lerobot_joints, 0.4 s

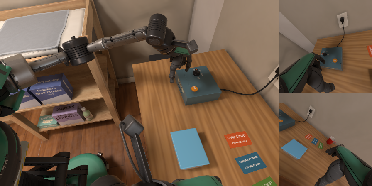R joints 96 40 -57 105 58 -98 52, 582 -133 253, 0 0 -100, 100 0 0, 96, tips 15 -12 123, 21 106 124, 4 106 125, -13 107 122, -28 104 102. L joints 89 37 -53 79 45 -95 65, 683 248 185, -2 -17 -98, -81 -57 11, 51, tips 15 -2 124, 15 -92 125, 6 -44 75, -10 -40 66, -21 -39 60. Torso joints 154. Camera 510 -149 625, 2 61 -79, 99 -15 -9
{"right_j1.pos": 95.7, "right_j2.pos": 40.1, "right_j3.pos": -56.8, "right_j4.pos": 104.7, "right_j5.pos": 57.8, "right_j6.pos": -98.0, "right_j7.pos": 52.1, "right_grip.pos": 100, "right_thumb_x.pos": 14.9, "right_thumb_y.pos": -12.0, "right_thumb_z.pos": 123.1, "right_index_x.pos": 21.1, "right_index_y.pos": 105.6, "right_index_z.pos": 124.2, "right_middle_x.pos": 3.9, "right_middle_y.pos": 106.3, "right_middle_z.pos": 125.3, "right_ring_x.pos": -12.6, "right_ring_y.pos": 106.7, "right_ring_z.pos": 121.6, "right_little_x.pos": -28.1, "right_little_y.pos": 104.4, "right_little_z.pos": 102.2, "left_j1.pos": 88.9, "left_j2.pos": 37.0, "left_j3.pos": -52.9, "left_j4.pos": 78.5, "left_j5.pos": 45.1, "left_j6.pos": -94.9, "left_j7.pos": 64.8, "left_grip.pos": 53, "left_thumb_x.pos": 15.4, "left_thumb_y.pos": -2.1, "left_thumb_z.pos": 124.3, "left_index_x.pos": 15.5, "left_index_y.pos": -91.6, "left_index_z.pos": 125.1, "left_middle_x.pos": 6.2, "left_middle_y.pos": -43.6, "left_middle_z.pos": 74.7, "left_ring_x.pos": -9.9, "left_ring_y.pos": -40.3, "left_ring_z.pos": 66.3, "left_little_x.pos": -20.9, "left_little_y.pos": -39.3, "left_little_z.pos": 59.9, "t1.pos": 153.9}

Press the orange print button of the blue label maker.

{"right_j1.pos": 95.9, "right_j2.pos": 40.1, "right_j3.pos": -56.7, "right_j4.pos": 104.7, "right_j5.pos": 58.0, "right_j6.pos": -98.2, "right_j7.pos": 52.1, "right_grip.pos": 100, "right_thumb_x.pos": 14.9, "right_thumb_y.pos": -12.0, "right_thumb_z.pos": 123.1, "right_index_x.pos": 21.1, "right_index_y.pos": 105.6, "right_index_z.pos": 124.3, "right_middle_x.pos": 3.9, "right_middle_y.pos": 106.3, "right_middle_z.pos": 125.3, "right_ring_x.pos": -12.6, "right_ring_y.pos": 106.7, "right_ring_z.pos": 121.6, "right_little_x.pos": -28.1, "right_little_y.pos": 104.3, "right_little_z.pos": 102.2, "left_j1.pos": 89.3, "left_j2.pos": 26.1, "left_j3.pos": -55.7, "left_j4.pos": 61.5, "left_j5.pos": 39.5, "left_j6.pos": -89.8, "left_j7.pos": 73.1, "left_grip.pos": 53, "left_thumb_x.pos": 15.3, "left_thumb_y.pos": -1.8, "left_thumb_z.pos": 124.3, "left_index_x.pos": 15.5, "left_index_y.pos": -91.8, "left_index_z.pos": 125.1, "left_middle_x.pos": 6.2, "left_middle_y.pos": -43.4, "left_middle_z.pos": 75.0, "left_ring_x.pos": -10.7, "left_ring_y.pos": -40.3, "left_ring_z.pos": 66.3, "left_little_x.pos": -20.6, "left_little_y.pos": -39.3, "left_little_z.pos": 60.0, "t1.pos": 153.0}
